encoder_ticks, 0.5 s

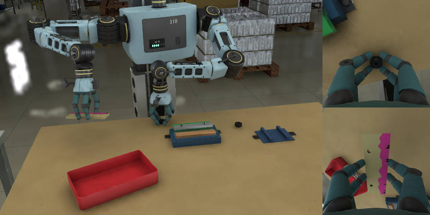R joints 76 109 -83 141 75 -74 -113, 333 -390 910, 23 -9 -97, -81 53 -24, 44, tips 18 -30 131, 19 30 131, -19 30 131, -19 -30 131. L joints 58 2 -91 103 58 -95 156, 276 -88 796, 0 0 -100, -55 -84 0, 13, tips 19 15 131, 19 -15 131, -19 -16 131, -19 15 131. Torso joints 662. Base. Camera 1438 -458 1412, -87 28 -42, 32 94 -5
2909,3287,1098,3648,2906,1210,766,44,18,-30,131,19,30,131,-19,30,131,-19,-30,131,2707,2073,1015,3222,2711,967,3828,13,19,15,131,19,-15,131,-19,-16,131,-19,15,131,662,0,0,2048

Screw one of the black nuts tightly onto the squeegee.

2909,3287,1098,3648,2906,1210,766,29,18,-16,128,19,6,124,-19,6,124,-19,-7,124,2707,2073,1015,3224,2711,966,3830,0,19,5,131,19,-6,131,-19,-9,131,-19,6,131,662,0,0,2048
